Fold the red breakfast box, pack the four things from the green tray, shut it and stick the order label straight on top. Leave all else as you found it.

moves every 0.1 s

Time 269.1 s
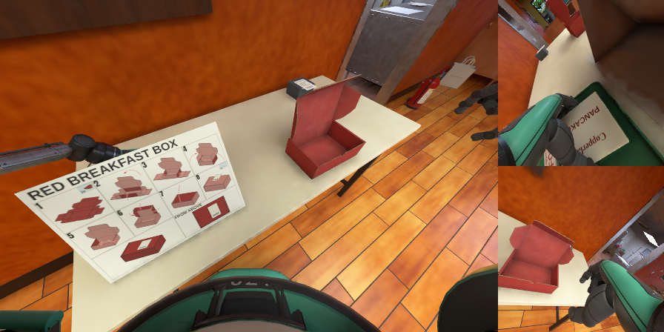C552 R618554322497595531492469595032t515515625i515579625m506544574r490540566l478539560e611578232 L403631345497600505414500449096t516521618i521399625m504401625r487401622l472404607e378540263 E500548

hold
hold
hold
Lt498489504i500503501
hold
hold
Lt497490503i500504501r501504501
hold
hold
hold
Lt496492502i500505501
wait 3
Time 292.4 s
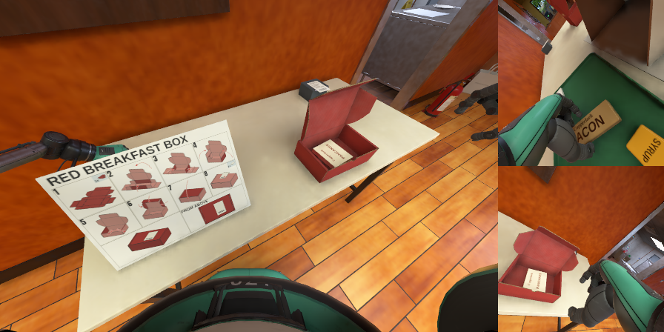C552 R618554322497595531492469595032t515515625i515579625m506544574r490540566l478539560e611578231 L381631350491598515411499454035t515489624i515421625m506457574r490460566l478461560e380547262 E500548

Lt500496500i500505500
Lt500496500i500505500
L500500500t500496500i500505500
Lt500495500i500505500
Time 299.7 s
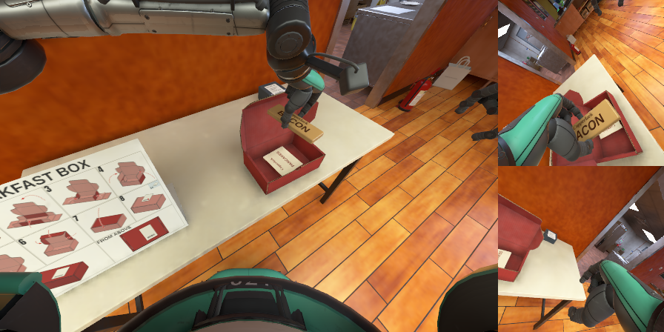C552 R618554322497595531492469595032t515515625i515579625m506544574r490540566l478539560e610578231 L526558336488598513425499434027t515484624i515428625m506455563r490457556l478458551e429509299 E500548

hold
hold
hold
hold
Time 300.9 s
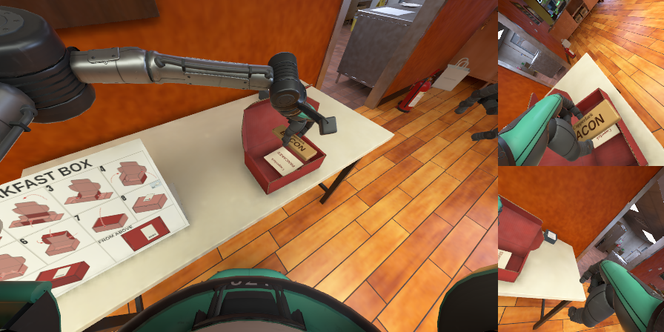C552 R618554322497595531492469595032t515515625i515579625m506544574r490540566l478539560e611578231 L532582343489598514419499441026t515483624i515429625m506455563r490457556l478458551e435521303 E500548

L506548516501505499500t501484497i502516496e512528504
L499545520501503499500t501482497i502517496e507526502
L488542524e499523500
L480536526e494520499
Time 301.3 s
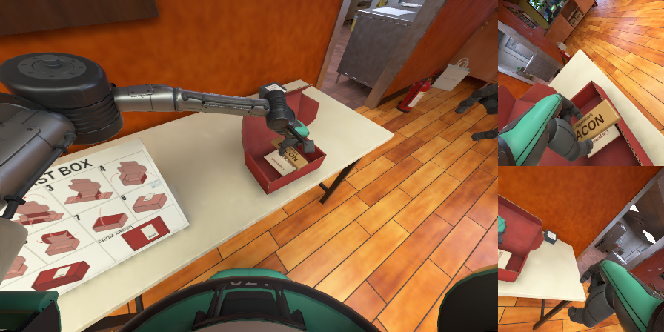C552 R618554322497595531492469595032t515515625i515579625m506544574r490540566l478539560e611578232 L532602351490598514417499445026t515483624i515429625m506455563r490457556l478458551e438532305 E500548

L483521518
hold
hold
Lt501488498i502512497
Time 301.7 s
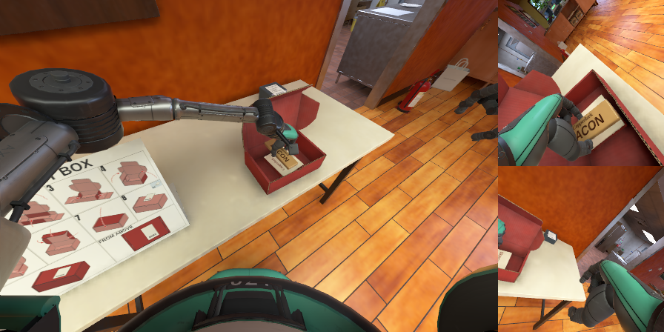C552 R618554322497595531492469595032t515515625i515579625m506544574r490540566l478539560e611578232 L528607355491598515417500445026t514483624i515429625m506455563r490457556l478458551e437535304 E500548

L500500500t500493499i501507499
hold
hold
L501500501
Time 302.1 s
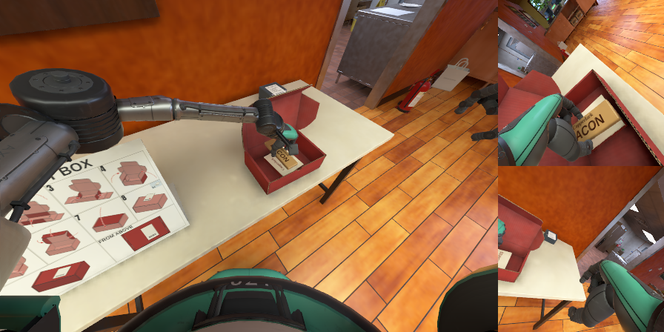C552 R618554322497595531492469595032t515515625i515579625m506544574r490540566l478539560e611578232 L527608355491598515417500445027t514484624i515428625m506455563r490457556l478458551e437535304 E500548

hold
L501500500
hold
hold
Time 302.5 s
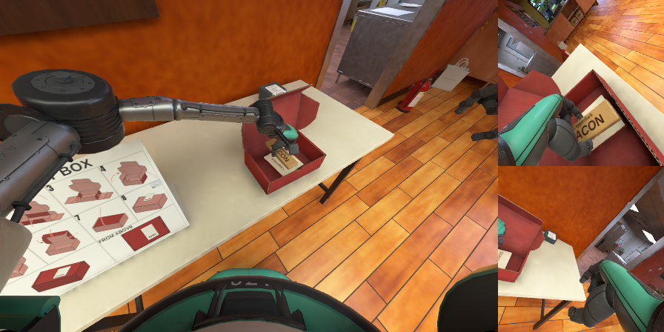C552 R618554322497595531492469595032t515515625i515579625m506544574r490540566l478539560e611578232 L528608356491598515417500445027t514484624i515428625m506455563r490457556l478458551e437535304 E500548

L498508505
L497518510
L498530508
L499534504
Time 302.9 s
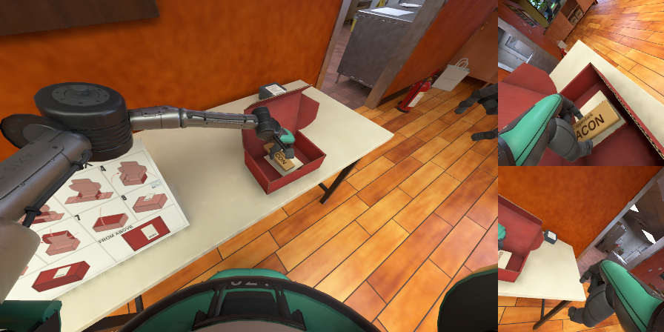C552 R618554322497595531492469595032t515515625i515579625m506544574r490540566l478539560e611578232 L527617358490598514417500445027t514484624i515428625m506455563r490457556l478458551e439540304 E500548

L500528500t501491499i501510498
L500517500t501489499i501512498
L500511499t501491499i501510498e503503500
L500510499t501492499i501507498
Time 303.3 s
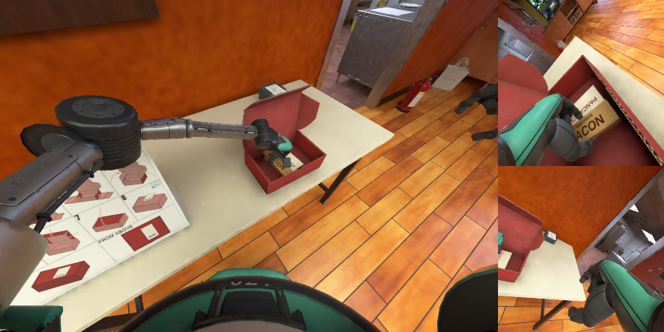C552 R618553322497595531492469595032t515515625i515579625m506544574r490540566l478539560e611578232 L527624358490598515417500445027t514484624i515429625m506455563r490457556l478458551e441544303 E500548

L500506500
Li501507499
Lt500491499i501508499
Lt500489499i501510499
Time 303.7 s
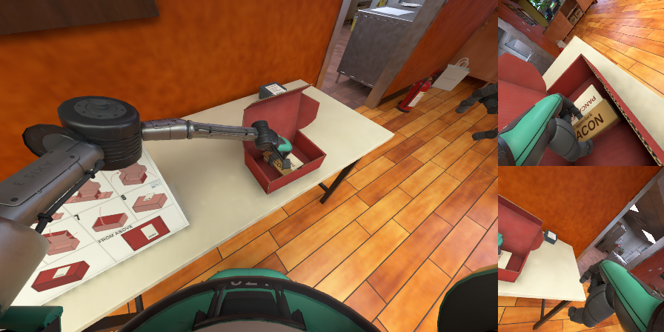C552 R618553322497595531492469595032t515515625i515579625m506544574r490540566l478539560e611578232 L527625358490598515417500445027t515484624i515428625m506455563r490457556l478458551e442545303 E500548

Lt500491499i501508499
L499502500t500497500i500503500
L498503500t500501500i500499500
Lt500502500i500498500
L498501500t500502500i500498500
L499493500t500502500i500497500
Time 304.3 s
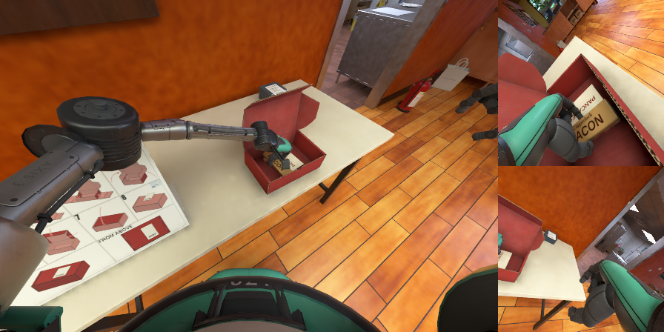C552 R618553322497595531492469595032t515515625i515579625m506544574r490540566l478539560e611578232 L527625358491598515416501445030t514486624i515427625m506455563r490457556l478458551e441545304 E500548

L499481500t500505500i500492500m500500502r500501501l500501501
L501464498500501500500t500506500i500489500m500501506r500500503
L504453493t500504500i500492500r500501504l501502505e491473502
L511451483m500500506r500503504l501501504e496471502
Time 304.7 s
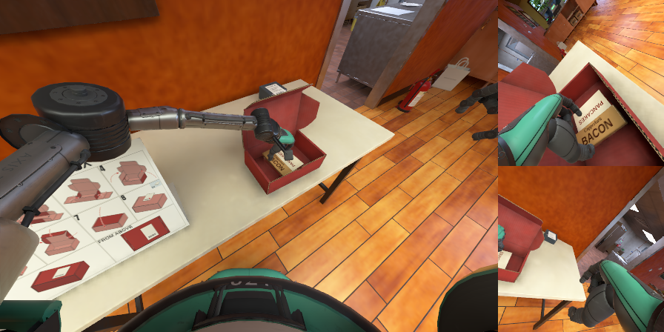C552 R618553322497595531492469595032t515515625i515579625m506544574r490540566l478539560e611578232 L527612357491598515416501446039t514491624i515417625m506456568r490458558l478460552e438538304 E500548

L517455474t501500500i500499500m500500506r500502506l501502504e502474502
L516456471499499501500l501502503e499476500
L508454474499497501500r500500504l501501503e496475499
L498450479500496500500e489472497
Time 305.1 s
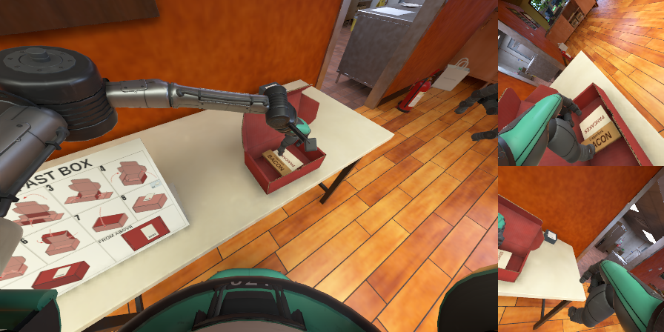C552 R618554322497595531492469595032t515515625i515579625m506544574r490540566l478539560e611578232 L533593347490598515417500444040t515491624i515416625m506456573r490460564l479462558e437527304 E500548

L489448481500495500500m500500501r500500502e484470495
L485446483499495501500l500499501
L486446483499495501500
L486446484499495501500
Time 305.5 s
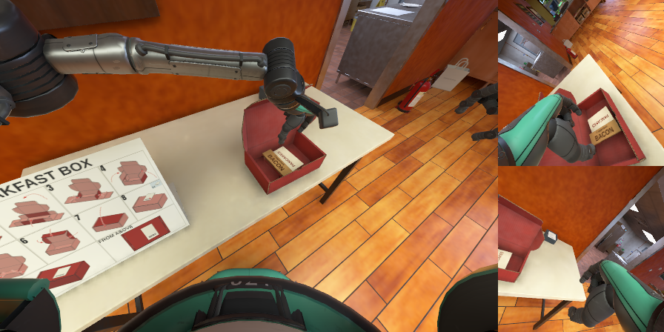C552 R618554322497595531492469595032t515515625i515579625m506544574r490540566l478539560e611578232 L528571339490598514421501438040t515491624i515416625m506456574r490460566l479461559e431516302 E500548

L484449487499495500500e487474490
L475461504
L464475523
L457484535498501500500
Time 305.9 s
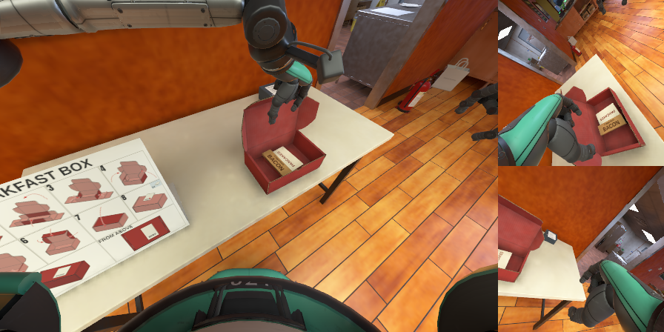C552 R618554322497595531492469595032t515515625i515579625m506544574r490540566l478539560e611578232 L518555340489599513424501435040t515491624i515416625m506456574r490460566l479461559e422509298 E500548

L455487537498502499500
L453491534e472506489
L451494529499501499500
L449496525499501499500
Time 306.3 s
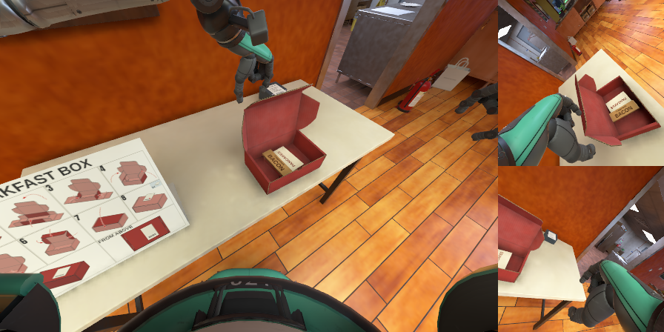C552 R618554322497595531492469595032t515515625i515579625m506544574r490540566l478539560e611578231 L499551353491599511423500436040t515491624i515416625m506456574r490460566l479461559e410512293 E500548

L447499523499501499500
L445500521499501500500
L445500517499502500500e476509485
L444499512499502499500e475506483
